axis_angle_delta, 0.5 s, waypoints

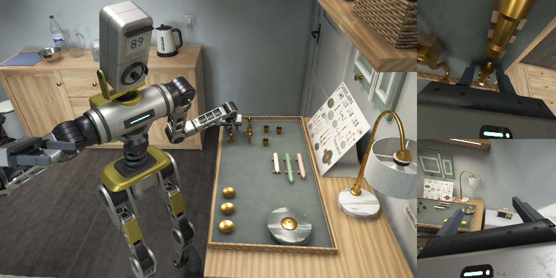R 260 -298 521, 69 72 -7, 69 -63 36, 110. L -56 588 27, -35 36 -87, -72 -69 0, 46. Base. Camera 992 -391 983, -64 50 -58, 64 76 -6

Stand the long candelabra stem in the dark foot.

left position: 0.0 0.0 0.3; gripper: 0.0
